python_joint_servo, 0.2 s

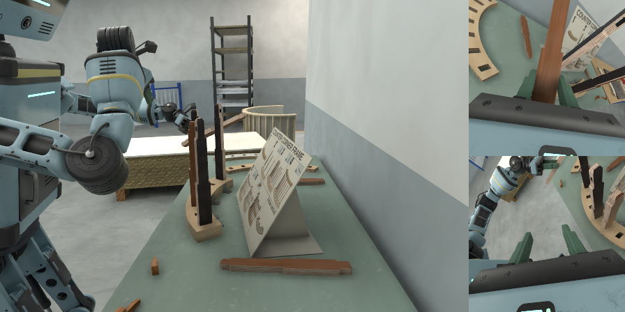R joints 79 17 -36 118 -95 91 36, 370 18 405, 9 76 -64, 81 -43 -39, 56. L joints 57 69 -51 87 -52 38 -34, 570 379 205, 64 -65 -41, -50 -76 41, 39. Torso joints 505. Base. Camera 488 -927 471, 16 95 -27, 98 -17 -2
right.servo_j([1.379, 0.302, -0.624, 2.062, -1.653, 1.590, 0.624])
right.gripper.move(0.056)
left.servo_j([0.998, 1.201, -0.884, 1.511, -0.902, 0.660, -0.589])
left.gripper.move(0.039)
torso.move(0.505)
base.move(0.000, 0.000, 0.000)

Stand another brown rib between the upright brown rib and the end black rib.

right.servo_j([1.459, 0.263, -0.665, 1.956, -1.743, 1.604, 0.836])
left.servo_j([0.782, 1.184, -0.669, 1.551, -0.574, 0.686, -0.910])
left.gripper.move(0.029)
